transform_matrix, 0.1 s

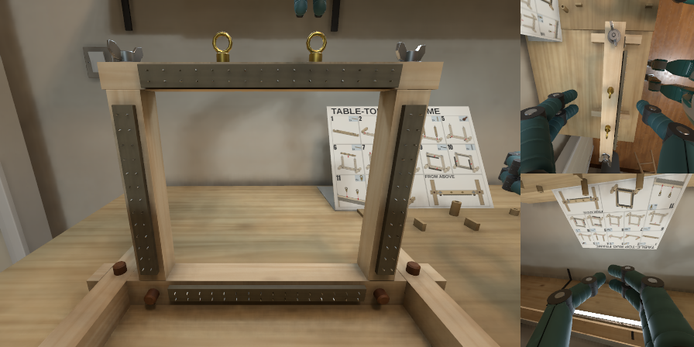R 511 -377 183, 97 -20 14, 20 98 -1, 3, tips 0 -11 146, 12 9 147, -12 10 147. L 471 -60 381, 9 -1 -100, -100 0 -9, 83, tips 0 51 146, 12 -50 147, -12 -50 147. Base. Head 0 16. Camera 200 0 261, 96 0 -28, 0 -100 0
right matrix: 0.131 0.202 0.971 0.511 -0.034 0.979 -0.199 -0.377 -0.991 -0.007 0.135 0.183; gripper: 0.003; thumb: 0.000 -0.011 0.146; index: 0.012 0.009 0.147; middle: -0.012 0.010 0.147
left matrix: 0.001 -0.996 0.090 0.471 -1.000 -0.002 -0.005 -0.060 0.005 -0.090 -0.996 0.381; gripper: 0.083; thumb: 0.000 0.051 0.146; index: 0.012 -0.050 0.147; middle: -0.012 -0.050 0.147
base: 0.000 0.000 0.000
head: 0.000 0.280

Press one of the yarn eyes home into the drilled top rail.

right matrix: 0.130 0.202 0.971 0.512 -0.034 0.979 -0.199 -0.377 -0.991 -0.007 0.135 0.182; thumb: 0.000 -0.010 0.146; middle: -0.012 0.009 0.147
left matrix: 0.001 -0.997 0.076 0.472 -1.000 -0.002 -0.005 -0.060 0.005 -0.076 -0.997 0.377; gripper: 0.084
